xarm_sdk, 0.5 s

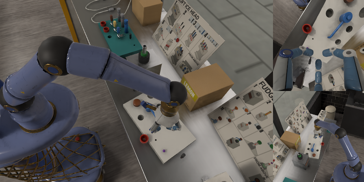R 550 -241 145, 1 0 -100, 96 27 1, 27, tips 0 -24 133, 17 10 133, -18 10 133. Camera 343 -461 847, 19 50 -84, 94 -34 1
arm.set_servo_cartesian([550.3, -240.8, 145.2, 179.6, 0.1, 105.6])
arm.set_gripper_position(161)
arm.move_thumb(0.0, -23.6, 132.8)
arm.move_index(17.5, 10.2, 132.8)
arm.move_middle(-17.8, 10.3, 133.0)

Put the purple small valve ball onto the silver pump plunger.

arm.set_servo_cartesian([540.3, -311.2, 72.7, 179.7, 0.3, 106.6])
arm.set_gripper_position(110)
arm.move_thumb(0.0, -20.1, 131.2)
arm.move_index(14.5, 8.1, 131.4)
arm.move_middle(-14.8, 8.2, 131.6)
